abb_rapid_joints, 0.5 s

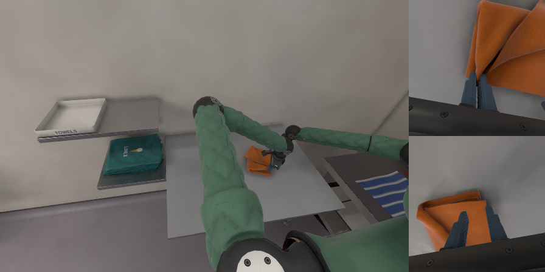R joints 68 46 -92 92 -108 55 74, 845 -234 53, 23 22 -95, -38 -88 -29, 30. L joints 91 5 -123 94 81 -62 -20, 695 -147 66, 12 9 -99, 92 -39 7, 5. Torso joints 831. Base. Camera 31 334 966, 73 -9 -67, -10 -99 2
T_ROB_R: MoveAbsJ [68.5,46.2,-91.8,91.8,-108.3,54.9,73.6], vmax, fine, tool0;
T_ROB_R: g_MoveTo 30.3;
T_ROB_L: MoveAbsJ [91.4,4.7,-123.2,93.6,80.8,-61.9,-19.7], vmax, fine, tool0;
T_ROB_L: g_MoveTo 4.7;
Set_torso [830.8];
Set_base [0.0,0.0,0.0];

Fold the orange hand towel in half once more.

T_ROB_R: MoveAbsJ [67.8,44.8,-92.8,90.3,-109.9,56.0,74.1], vmax, fine, tool0;
T_ROB_L: MoveAbsJ [91.4,4.7,-123.2,93.6,80.8,-61.9,-19.6], vmax, fine, tool0;
T_ROB_L: g_MoveTo 0.0;
